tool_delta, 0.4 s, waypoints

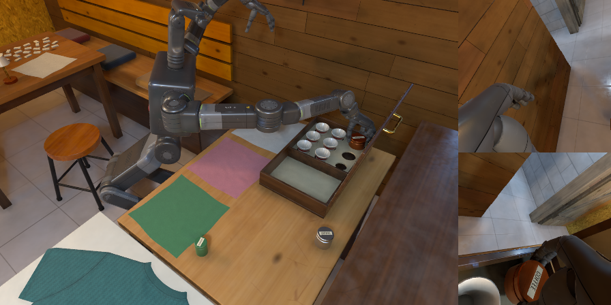R 518 832 1003, 3 99 -14, 100 -2 9, 58, tips 15 8 125, 23 82 126, 6 81 125, -10 43 56, -22 42 51. L 130 549 1480, 0 100 0, -100 0 -5, 96, tips 15 12 123, 21 -106 124, 4 -106 125, -13 -107 122, -28 -104 102. Base. Camera 899, -2 67 75, 100 2 0

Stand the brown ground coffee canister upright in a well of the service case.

R500498502502500500485t500506500i500498500m500498500r500500500l500500500 L500500500 B500500500
